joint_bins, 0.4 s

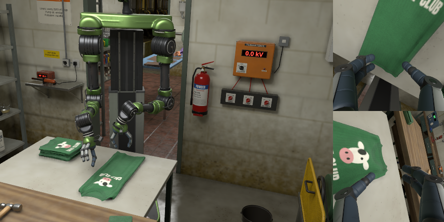R joints 6 -15 111 18 -81 9, 503 -217 932, 81 3 -58, 54 -40 74, 59, tips 0 -39 145, 12 38 147, -12 38 147. L joints -45 -12 115 23 -78 134, 295 -39 924, 2 11 -99, -2 -99 -11, 60, tips 0 39 145, 12 -38 147, -12 -38 147. Torso joints 749. Base. Camera 2044 -66 1768, -93 15 -33, 15 99 4

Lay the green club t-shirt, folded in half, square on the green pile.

134 121 132 117 132 65 121 128 128 128 128 128 128 128 128 128 138 132 126 125 131 135 122 128 128 128 128 128 128 128 128 128 128 128 128 128
